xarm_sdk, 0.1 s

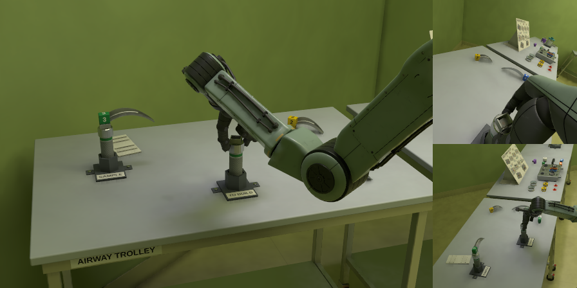R 672 132 129, 26 2 -96, 11 -99 1, 22, tips 18 27 148, 20 83 150, 8 54 75, -14 52 68. Base. Camera -489 646 697, 85 -34 -41, -37 -93 -1
arm.set_servo_cartesian([672.3, 131.8, 129.0, 179.7, -15.3, 6.5])
arm.set_gripper_position(166)
arm.move_thumb(18.4, 26.9, 148.4)
arm.move_index(19.8, 82.7, 150.4)
arm.move_middle(8.3, 54.2, 75.3)
arm.move_ring(-13.8, 52.2, 67.7)
base.move(0.0, 0.0, 0.0)

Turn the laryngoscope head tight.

arm.set_servo_cartesian([672.2, 132.3, 128.8, 180.2, -15.1, 10.4])
arm.set_gripper_position(161)
arm.move_thumb(18.8, 27.3, 148.3)
arm.move_index(19.8, 83.7, 150.4)
arm.move_middle(8.3, 53.4, 75.9)
arm.move_ring(-13.8, 52.3, 67.7)
